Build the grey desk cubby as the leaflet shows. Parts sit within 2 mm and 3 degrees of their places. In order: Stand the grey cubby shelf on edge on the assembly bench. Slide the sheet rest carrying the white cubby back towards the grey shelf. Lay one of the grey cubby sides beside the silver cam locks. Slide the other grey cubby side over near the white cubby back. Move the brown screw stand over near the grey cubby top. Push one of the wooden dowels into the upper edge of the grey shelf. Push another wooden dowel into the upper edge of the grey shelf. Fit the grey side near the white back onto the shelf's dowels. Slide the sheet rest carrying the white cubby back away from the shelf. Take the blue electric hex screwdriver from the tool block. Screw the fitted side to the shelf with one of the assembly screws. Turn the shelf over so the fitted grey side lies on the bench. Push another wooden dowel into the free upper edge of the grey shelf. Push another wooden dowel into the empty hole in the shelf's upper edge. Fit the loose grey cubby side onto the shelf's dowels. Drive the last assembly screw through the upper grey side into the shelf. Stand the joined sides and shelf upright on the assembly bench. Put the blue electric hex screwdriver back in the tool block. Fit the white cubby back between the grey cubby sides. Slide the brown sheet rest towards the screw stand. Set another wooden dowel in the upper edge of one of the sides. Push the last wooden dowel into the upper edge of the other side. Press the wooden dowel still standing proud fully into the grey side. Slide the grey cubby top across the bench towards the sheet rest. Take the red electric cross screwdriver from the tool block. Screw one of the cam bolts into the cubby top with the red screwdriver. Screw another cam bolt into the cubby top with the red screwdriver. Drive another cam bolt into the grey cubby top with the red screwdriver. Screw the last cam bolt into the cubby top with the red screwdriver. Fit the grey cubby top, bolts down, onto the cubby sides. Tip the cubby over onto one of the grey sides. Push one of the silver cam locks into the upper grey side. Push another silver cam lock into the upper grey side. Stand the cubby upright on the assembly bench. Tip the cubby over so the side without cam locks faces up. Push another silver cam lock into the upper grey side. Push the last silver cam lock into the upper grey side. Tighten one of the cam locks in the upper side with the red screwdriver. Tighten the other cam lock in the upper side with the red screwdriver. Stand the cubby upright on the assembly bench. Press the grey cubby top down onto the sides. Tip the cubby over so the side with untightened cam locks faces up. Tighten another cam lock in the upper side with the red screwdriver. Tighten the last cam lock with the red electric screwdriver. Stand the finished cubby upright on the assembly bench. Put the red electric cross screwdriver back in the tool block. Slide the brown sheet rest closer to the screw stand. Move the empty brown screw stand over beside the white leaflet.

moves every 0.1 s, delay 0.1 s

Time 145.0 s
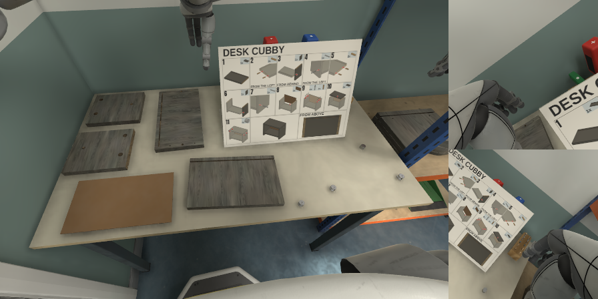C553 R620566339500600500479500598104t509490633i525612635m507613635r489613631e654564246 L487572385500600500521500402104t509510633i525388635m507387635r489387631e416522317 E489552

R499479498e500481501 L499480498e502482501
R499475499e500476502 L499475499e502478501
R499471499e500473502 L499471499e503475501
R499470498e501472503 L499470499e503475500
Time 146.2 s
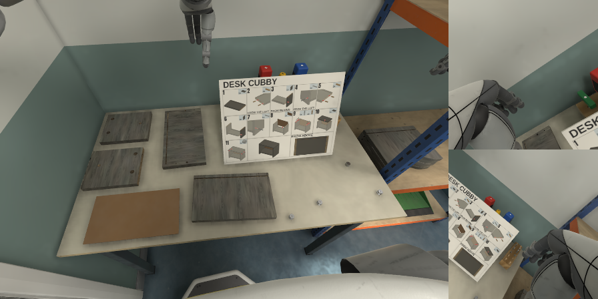C553 R620564339500600500479500598104t509490633i525612635m507613635r489613631e654564247 L487570385500600500521500402104t509510633i525388635m507387635r489387631e416522317 E489552

R499476499e500477501 L499477499e502479501
R499475499e500476501 L499476499e502477501
R499476498e500476500 L499476499e502477501
R499475498e500475500 L499475498e502477501
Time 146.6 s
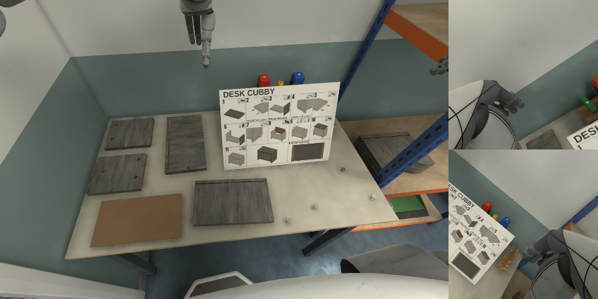C553 R620564339500600500479500598104t509490633i525612635m507613635r489613631e654565247 L487571385500600500521500402104t509510633i525388635m507387635r489387631e416522317 E489552

R499475498e500475501 L499474498e502477501
R499474498e500475501 L499475498e502477501
R499475498e500475501 L499476499e502478501
R499474499e500474501 L499475499e502477501
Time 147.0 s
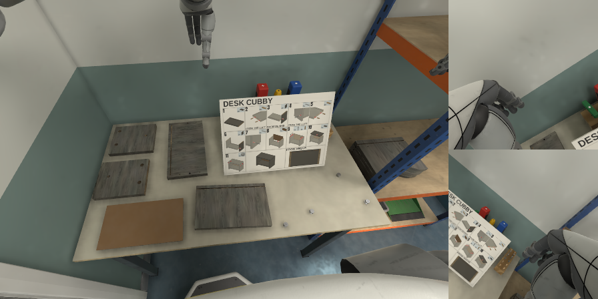C553 R620564338500600500479500598104t509490633i525612635m507613635r489613631e654565247 L487571385500600500521500402104t509510633i525388635m507387635r489387631e415522317 E489552

R499475499e500474501 L499474498e502477501
R499477498e500476500 L499477498e502478501
R499481498e500479499 L499481498e502480501
R499486498e500484499 L499486498e502485502
